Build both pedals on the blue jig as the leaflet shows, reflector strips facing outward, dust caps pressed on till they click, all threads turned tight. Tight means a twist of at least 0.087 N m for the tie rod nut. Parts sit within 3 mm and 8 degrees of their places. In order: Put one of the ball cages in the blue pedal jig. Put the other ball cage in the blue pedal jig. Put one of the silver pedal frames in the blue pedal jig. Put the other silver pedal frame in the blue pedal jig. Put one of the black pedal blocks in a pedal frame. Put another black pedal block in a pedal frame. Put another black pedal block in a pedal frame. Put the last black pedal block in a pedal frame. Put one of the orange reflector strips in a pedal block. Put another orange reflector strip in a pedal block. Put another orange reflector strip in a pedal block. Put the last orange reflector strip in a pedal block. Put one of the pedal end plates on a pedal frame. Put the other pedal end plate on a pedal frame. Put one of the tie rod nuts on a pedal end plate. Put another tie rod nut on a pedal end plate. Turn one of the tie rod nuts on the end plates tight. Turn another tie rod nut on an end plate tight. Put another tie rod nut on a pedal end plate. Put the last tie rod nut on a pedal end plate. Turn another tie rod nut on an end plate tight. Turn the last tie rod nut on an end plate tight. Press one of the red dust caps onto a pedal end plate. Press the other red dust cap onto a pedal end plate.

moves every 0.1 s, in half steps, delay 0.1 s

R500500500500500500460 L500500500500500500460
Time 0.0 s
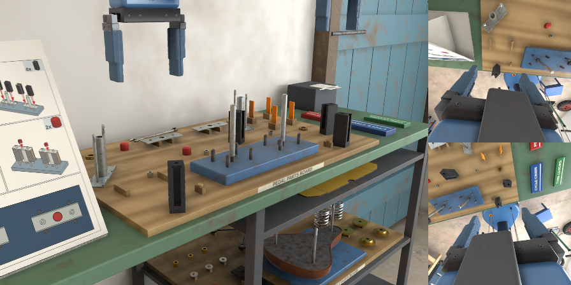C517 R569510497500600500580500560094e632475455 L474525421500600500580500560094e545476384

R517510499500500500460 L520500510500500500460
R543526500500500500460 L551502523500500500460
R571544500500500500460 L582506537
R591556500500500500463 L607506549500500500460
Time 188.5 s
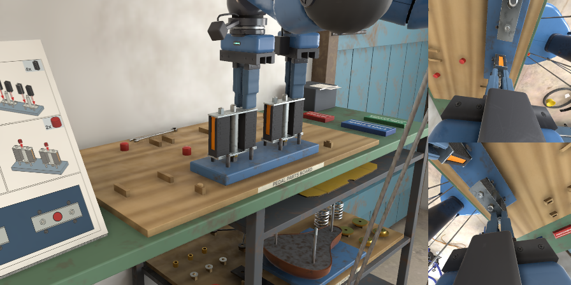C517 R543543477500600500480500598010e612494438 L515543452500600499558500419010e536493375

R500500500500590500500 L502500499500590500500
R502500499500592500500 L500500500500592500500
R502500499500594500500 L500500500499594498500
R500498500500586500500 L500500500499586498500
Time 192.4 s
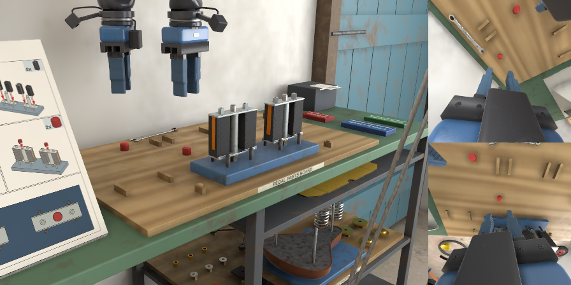C517 R486541470500600500555500584032e563473449 L452541477500600500494500400032e499464415

L500502500
R500508500e498508501 L500508500e498506501
R501524502e498522501 L502522499e498522501
R501538502e498534501 L502538499e498534501
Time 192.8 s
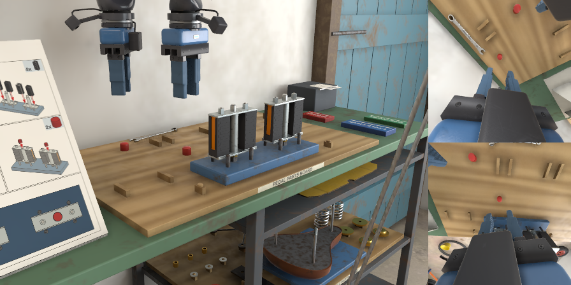C517 R486543470500600500555500584032e563473449 L452543477500600500494500400032e499465415

R500548500e497538499 L500548500e498534504
R500544500e497538499 L498544501e498534504
R500536500e500538500 L498536501e498536501
R500536500e500538500 L500536500e500538500
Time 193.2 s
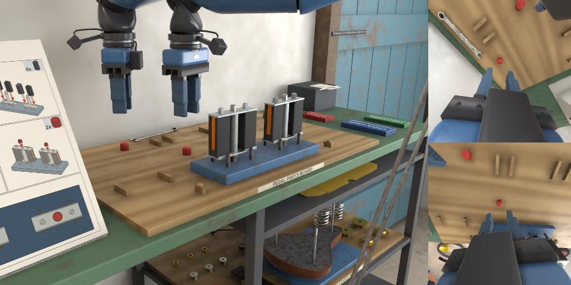C517 R486552470500600500555500584032e563481449 L452552477500600500494500400032e498472415

R502538499e500538500 L502538499e500538500
R502536499e500538500 L502536499e500538500
R500534500e500538500 L500534500e500538500
R500530500e500540500 L500530500e502542499
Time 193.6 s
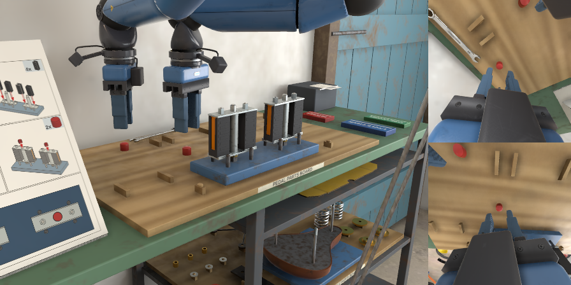C517 R486562470500600500555500584032e563492449 L452562477500600500494500400032e498482415

R499518498e500534500 L500518500e502538496
Le502518499
hold
hold
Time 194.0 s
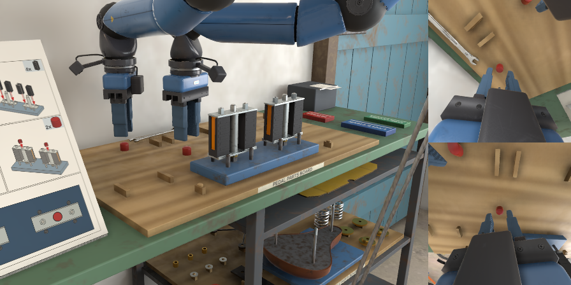C517 R486564470500600500555500584032e563496449 L452564477500600500494500400032e499487415

hold
hold
R501520502 L502520499500498500500
R499538503 L502538499
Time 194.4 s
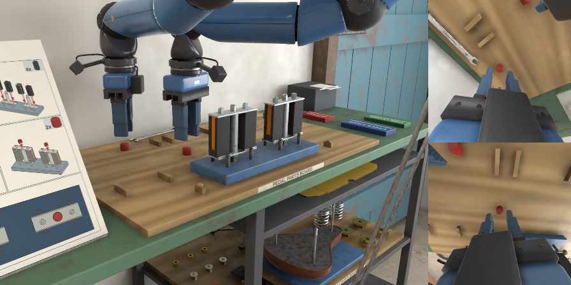C517 R486564470500600500555500584032e563496449 L452564477500600500494500400032e499487415

R498540501 L502540499
R497530499500498500500 L500530500
R500516500 L500516500
hold
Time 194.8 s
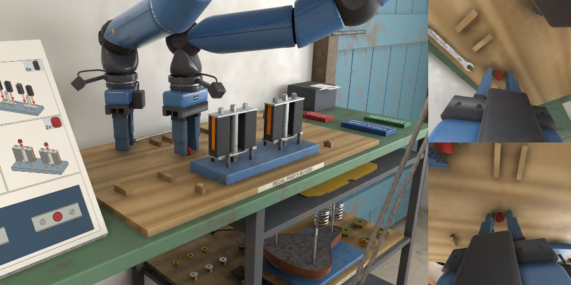C517 R486572470500600500554500584032e561494450 L452572477500600500495500400032e496482418

hold
R502500499500500500479 L502498499500500500479
hold
hold
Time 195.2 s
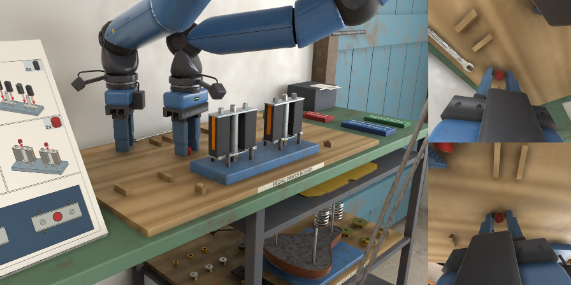C517 R486572470500600500554500584032e561494450 L452572477500600500495500400032e496483418

hold
hold
hold
hold
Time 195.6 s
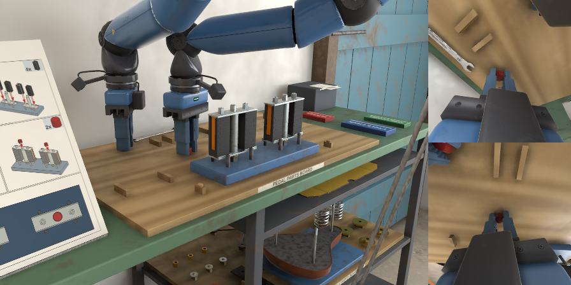C517 R486572470500600500554500584018e561494450 L452572477500600500495500400018e496483418

hold
R500494500 L500496500500500500490
R500482500e500484500 L500484500e498484501
R500468500e497466499 L500468500e498462501
R500454500e500458500 L500452500e502460499
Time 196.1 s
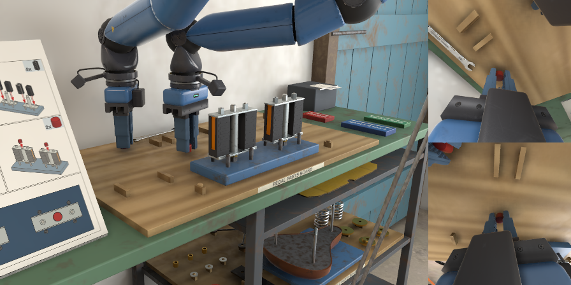C517 R486570470500600500554500584018e561493449 L452570477500600500495500400018e497482418

R502446499e503462498 L501446497e506470491
R502450499e502462499 L501450497e504468495
R502458499e499460498 L502456499e502462499
R500462500e497458499 L500462500e499456503
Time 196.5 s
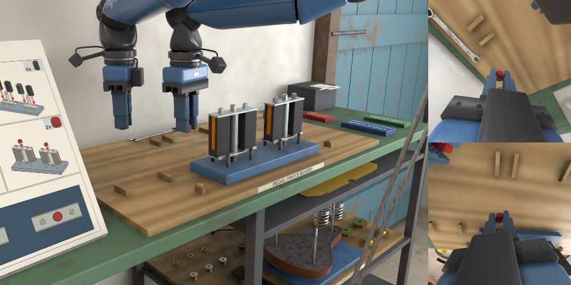C517 R486559470500600500554500584018e561484449 L452559477500600500495500400018e497474417

R500464500e497456499 L500466500e498454504
R500474500e496456501 L500474500e494448509
hold
L502498499
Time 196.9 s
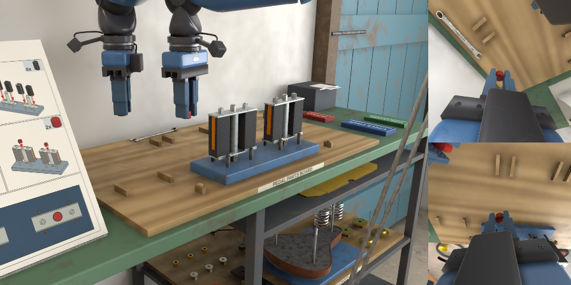C517 R486552470500600500554500584018e561474450 L452552477500600500495500400018e496463418

hold
hold
L500498500
R502490499
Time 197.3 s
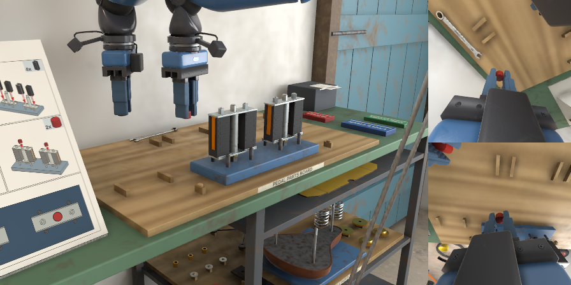C517 R486553470500600500554500584018e561474450 L452552477500600500495500400018e496463418

R509458499
R521430499500496500500
R545426499500476500500
R565438498501456497500 L503492501
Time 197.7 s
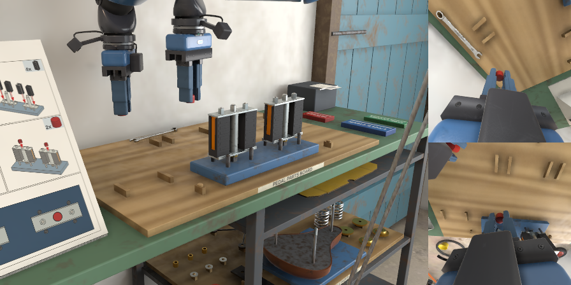C517 R489542470499600500551500586018e565478449 L452553477500600500495500400018e496463418

R575462499501440497500 L506470498
R579480501499430498500 L511448495
R585488499499424498500 L523442487500494500500
R590494499500422500500 L545446478500482500500
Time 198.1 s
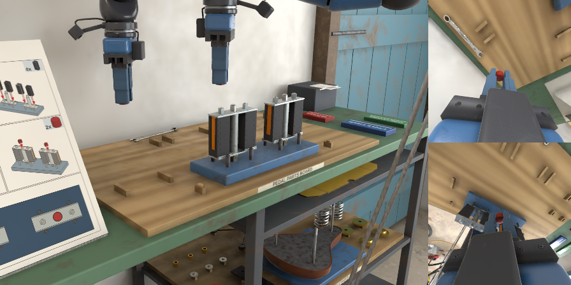C517 R506535470500600500506500600018e579487446 L454545476500600500496500400018e500469414

R593500499500422500500 L561452470499472498500
R590504499501418497500 L584464460499462498500
R585506499501416497500 L606480450497452499500
R571512499499442498500 L616494444497448499500
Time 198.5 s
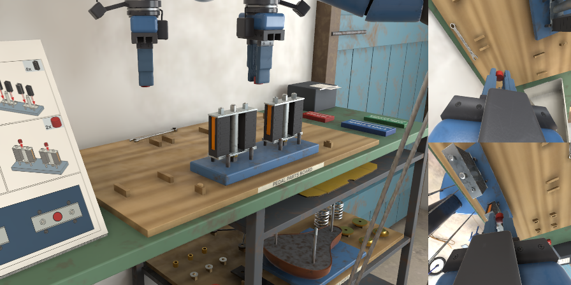C517 R528535470500600500441500581018e600495441 L472535468499600500525500403018e515485400

R551518498500476500500 L616498444499448498500
R529514498 L613502446499444498500
L603506450499442498500
R501500502 L581512459499460498500
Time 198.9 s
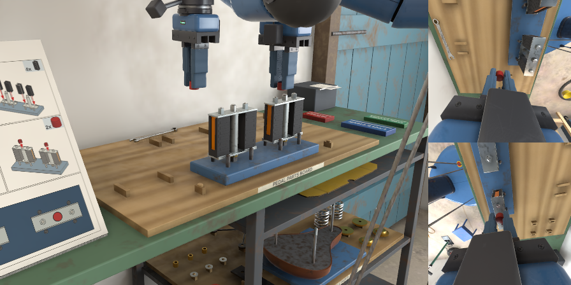C517 R535537470500600500432500574018e606496439 L494535457499600500557500418018e526492388

R498500501 L556514473499484498500
L532510486
hold
L502502499
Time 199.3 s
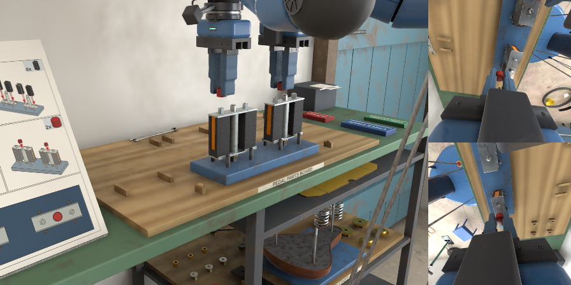C517 R535538470500600500433500574018e606496439 L504537452500600500567500426018e532495379

hold
hold
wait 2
R510502508 L511500488
R516506513500502500500 L522502479
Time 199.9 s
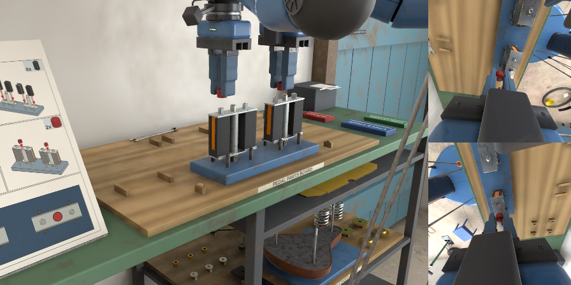C517 R535538470500600500433500574018e606496439 L504538452500600499567499426018e532495379

R514508510 L524504475
R505506504 L519504478
R500506500 L511504488502500499500
R499508498 L503506498
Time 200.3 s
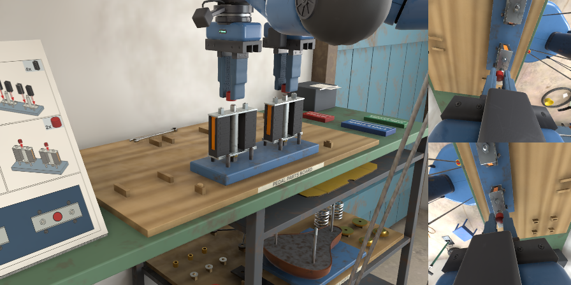C517 R537539472500600500433500574018e608496438 L509538447500600500567500426018e535496374

R500512500 L500508500500500500500
R500512500 L500508500
L500510500
R502502499 L502512499
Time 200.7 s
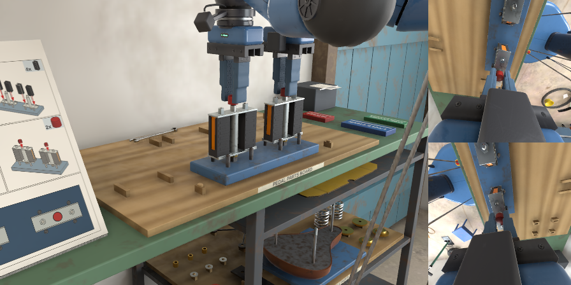C517 R537541472500600500433500574018e608496438 L509540447500600500567500426018e535496373

L502508499
R500500500 L500502500
hold
hold
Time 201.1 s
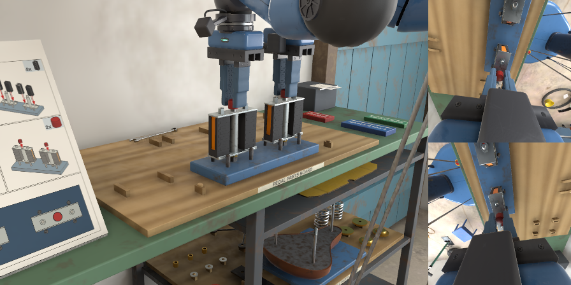C517 R537542472500600500433500574018e608496438 L509542447500600500567500426018e535496372

R500504500 L500504500
R500510500 L500510500
R500514500 L500514500
R502512499 L500514500
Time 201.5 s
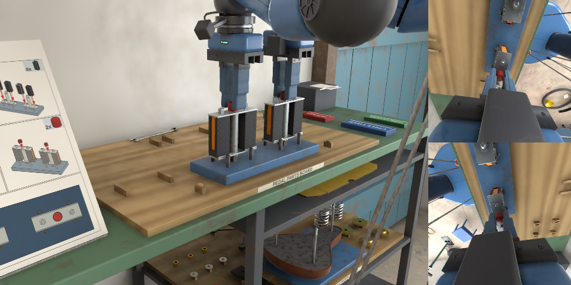C517 R537543472500600500433500575018e608496438 L509543447500600500567500426018e535496372

R502512499
hold
hold
R503504501 L500504500
R503498501 L500496500
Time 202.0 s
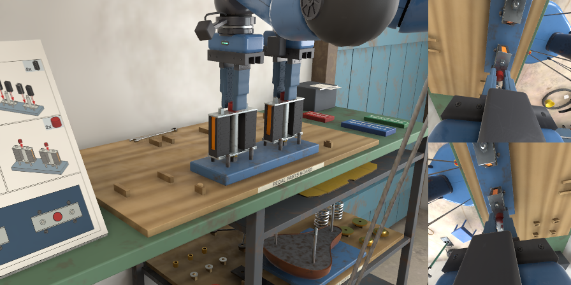C517 R537543472500600501433499574018e609497438 L510543447500600500567500426018e535497372

R503496501
hold
hold
R503498501
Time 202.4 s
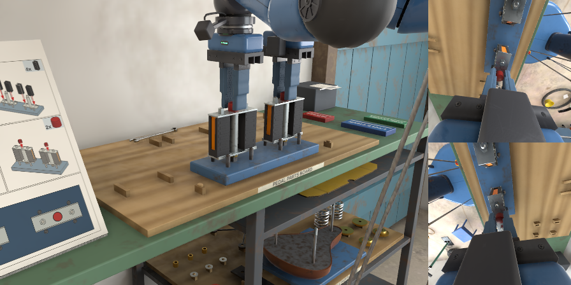C517 R537543472500600500433500574018e609497438 L510543447500600500567500426018e535497372

R503498501500500500510 L500498500500500500510
R503500501
hold
hold
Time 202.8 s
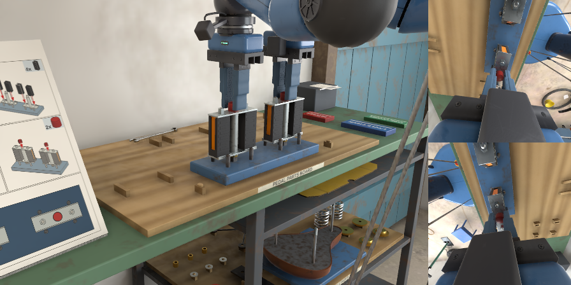C517 R537543472500600500433500574026e609497438 L510543447500600500567500426019e535497372

hold
hold
R500478500 L499480498
R503456501 L497460495
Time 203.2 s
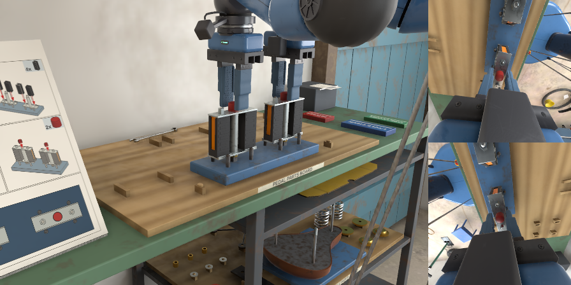C517 R537543472500600500433500574028e609497438 L510542447500600500567500426028e535496372

R518456512 L486458483
R537470528 L471470466
R563482545 L448482443
R580492557 L433492427
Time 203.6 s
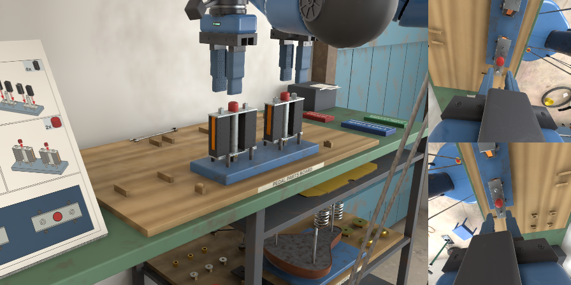C517 R543534476499600500433500574028e610497438 L505534442500600500567500426028e535497371

R588502562 L429502420
R586510559 L432510420
R569526548 L445526438
R547542536 L461542459
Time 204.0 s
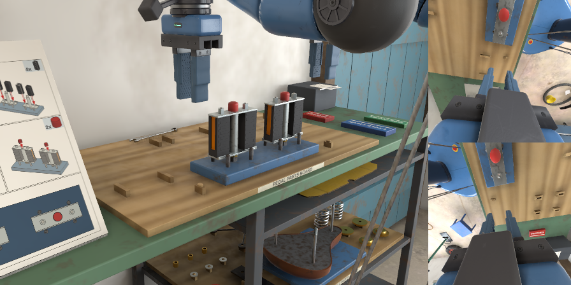C517 R563537490499600500433500574028e618497435 L489536423501600501567500426028e537497363

R525560520 L479560478
R507570507 L493570493
R501562502 L499562498
R502544499 L502546499
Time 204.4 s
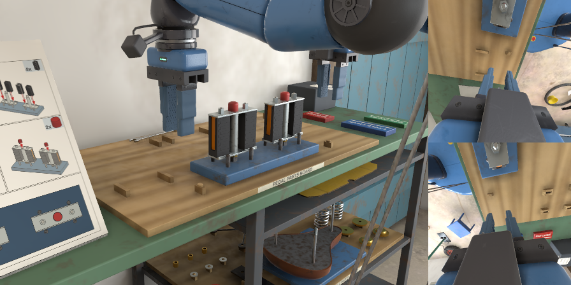C517 R566549493500600500433500574028e619497434 L486549421501600500567500426028e539497362

R501522497 L502524499
R499506498
R500500500
hold
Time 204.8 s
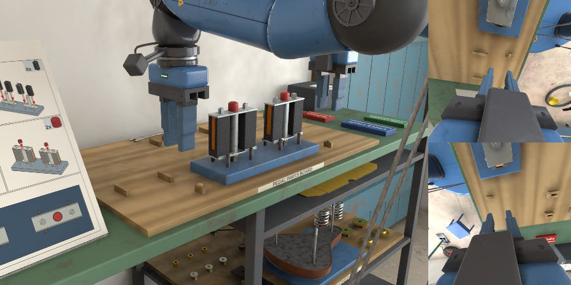C517 R566553493500600500433500574028e619497433 L486553420500600500567500426028e539497361

hold
hold
hold
hold
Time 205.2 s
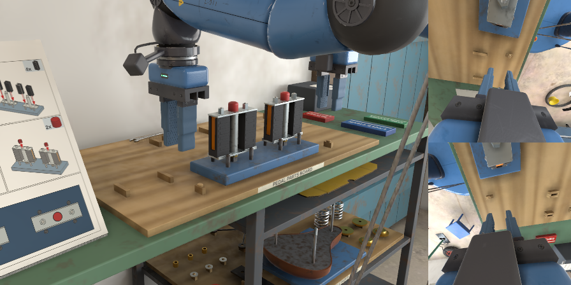C517 R566553493500600500433500574028e620497433 L486553420500600500567500426028e539497361

hold
hold
hold
hold
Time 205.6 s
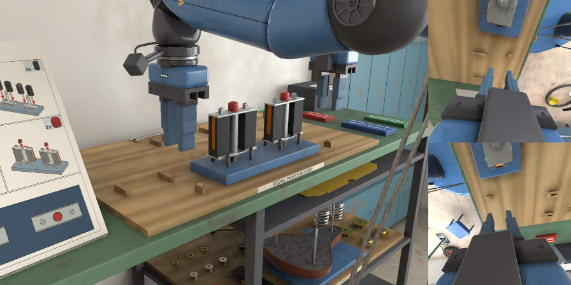C517 R566553493500600500433500574028e620497433 L486553420500600500567500426028e539497361

done
